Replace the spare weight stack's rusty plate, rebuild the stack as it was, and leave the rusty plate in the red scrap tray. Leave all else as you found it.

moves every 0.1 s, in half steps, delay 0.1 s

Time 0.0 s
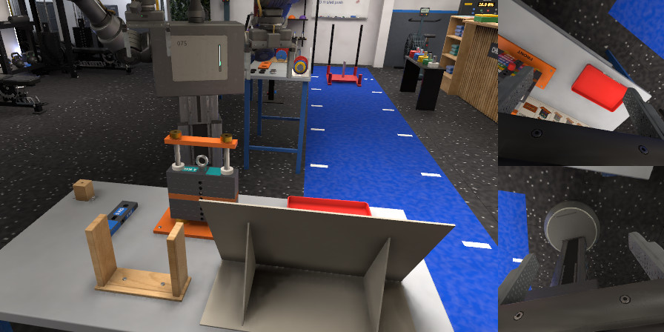C526 R420547540500600500402500479110e357482541 L513556508500600500598500522110e537483567

hold
B504500500
B515500500
B530500500
B543500500
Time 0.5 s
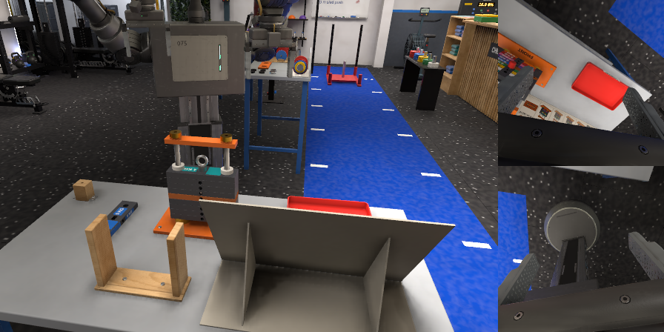C526 R421546536500600499402500479110e358482535 L514555503500600499598500522110e538483561

B553500501
B559500501
B559500500
B557500500
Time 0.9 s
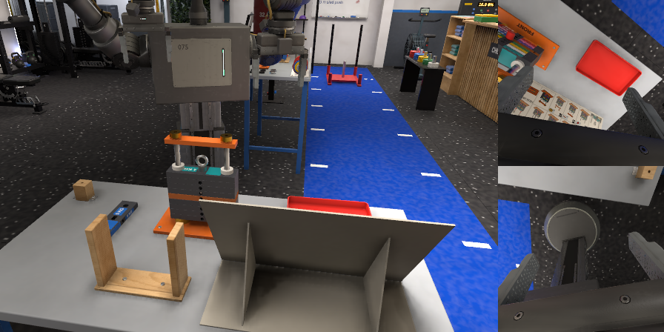C526 R426547513500600500402500478110e362482518 L519557480500600500598500522110e542483544

B549500500
B538500501
B524500500
hold
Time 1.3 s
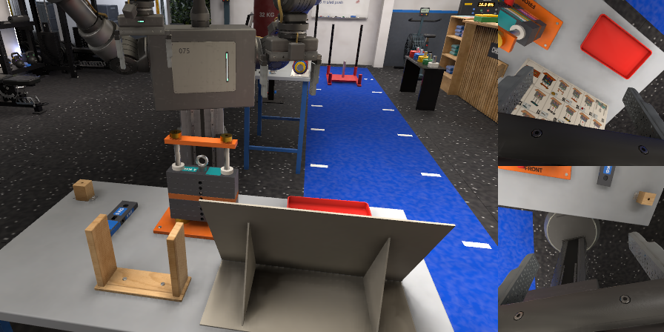C526 R431548492500600501402500478110e367482495 L524557460500600501598500522110e547483521

hold
hold
hold
hold
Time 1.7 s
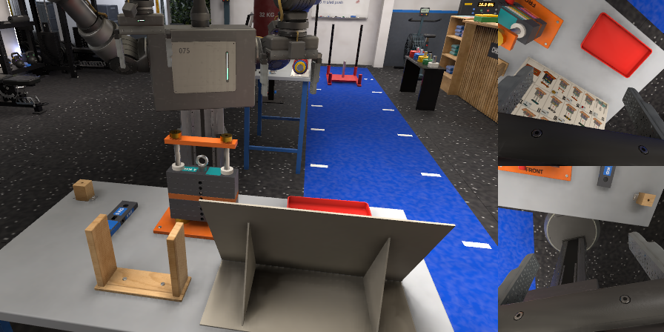C526 R430547495500600500402500478110e367482494 L523555462500600500598500522110e547483521

hold
hold
hold
hold
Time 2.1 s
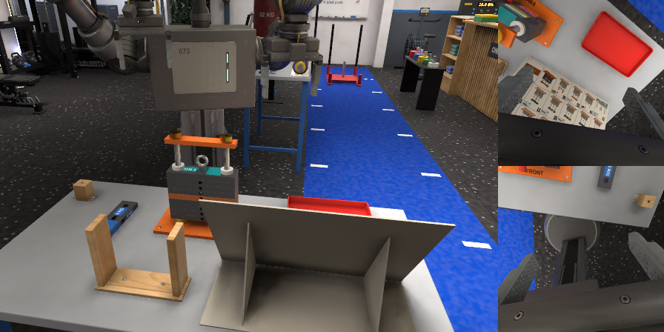C526 R430547493500600500402500478110e367482494 L523556461500600500598500522110e547483521

hold
hold
R507504489500532500460e502482518 L500504496500530500460
R512508483500564500460e506466539 L500506498500564500460
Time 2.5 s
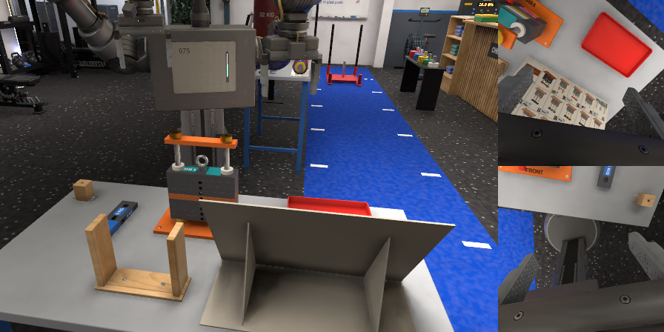C526 R431547493500600500401500485106e367481496 L523556461500600500599500516106e547483521

R516510482500590500460e513456548 L498508502500590500460
R518510480500600500460e517474526 L498508504500600500460
R521512476500604500473e520494498 L498508502500602500473e498496504
R521514474500606500500e522508482 L498510500500604500500e502502500
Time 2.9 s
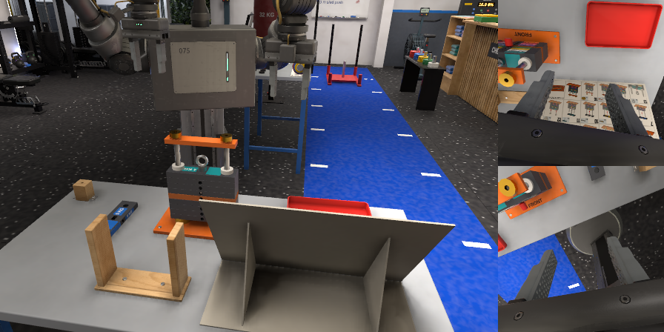C526 R434550489500600500413500549050e371476501 L523558462500600500588500452050e545481522

R519514472500606500500e521498492 L498512496500606500500e506504497
R519514472498606500500e523496497 L498512498500606500500e505506494
R519512478498606500500e521502488 L498510502500604500500e502504496
R520512480498606500500e521512478 L498508504500604500500e504506496
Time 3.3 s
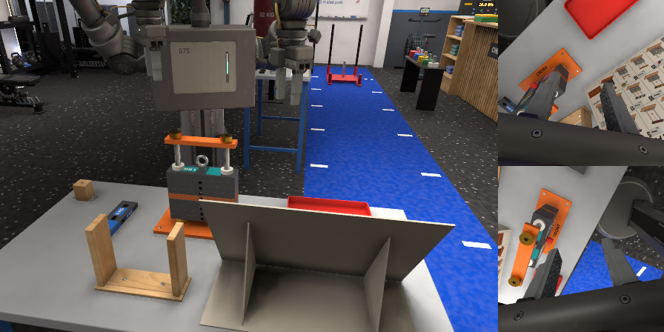C526 R438552483500600500468500595050e376476499 L522560461500600500533500406050e546482522

R521512476500606500500e523514476 L498508502500604500500e502504496
R519514474500606498500e523502493 L498510498500604500500e504506496
R519514474500606500500e523500497 L498512498500604500500e502502498
R521512476498606500500e523504489 L498510500500604500500e502504496
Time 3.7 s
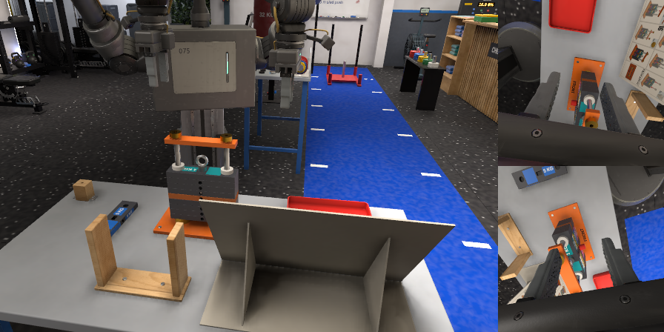C526 R442555478500600500541500591050e381477496 L522562461500600500462500407050e547483521

R521512478500606500500e523514478 L498508502500606500500e505506494
R519512476500606500500e524508487 L498510502500606500500e504504496
R519514474500606500500e525504493 L496512500500606500500e504504498
R519514474498606500500e523508489 L496510500500604500500e502502498
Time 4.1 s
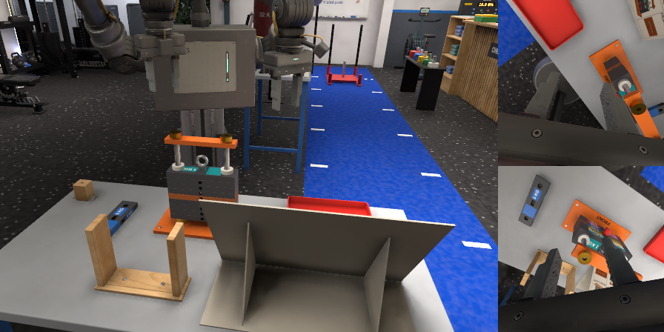C526 R446558474500600501591500541050e386479493 L521564461500600500410500456050e547484520

R521512476498606500500e522516480 L498508500500606500500e505508494
R521512476500606500500e524512487 L498508500500606500500e502504498
R519512476500608500500e527506493 L498510500500606500500e504506496
R519512476500606500500e523510489 L498510500500604500500e500502500
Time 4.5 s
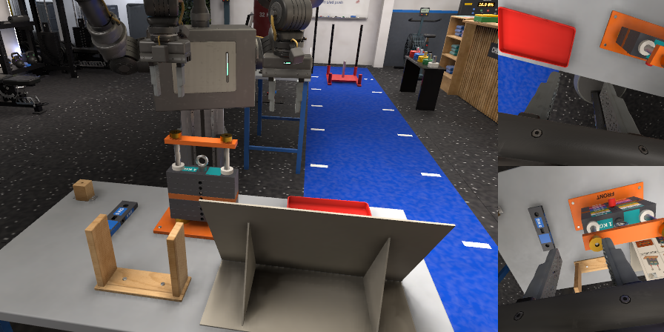C526 R450560469500600500597500477050e389481491 L521566461500600500402500519050e547485519

R519512476500606500500e522516482 L498510502500604500500e504504496
R521514476500606500500e525510489 L496510502500606500500e500502498
R521514476500606500500e525510489 L496510500500606500500e504506496
R519514476500604500500e524514487 L498510500500606500500e500502498
